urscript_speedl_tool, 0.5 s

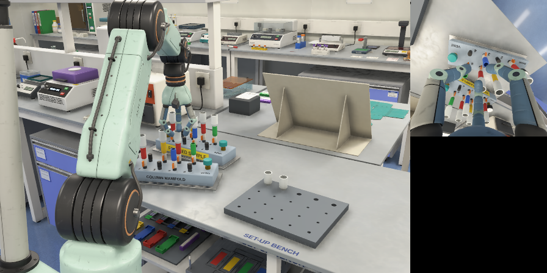R -100 442 1179, -1 100 1, -88 -1 47, 32, tips 0 -24 146, 21 12 146, -21 12 146. Base. Camera 635, -1 37 93, 100 4 0

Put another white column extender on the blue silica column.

speedl(in_tool([-0.053, -0.225, 0.056, 0.00, -0.01, -0.06]), a=5)
rq_move(197)
set_thumb([0.000, 0.000, 0.000])
set_index([0.000, 0.000, 0.000])
set_middle([0.000, 0.000, 0.000])
set_base([0.000, 0.000, 0.000])
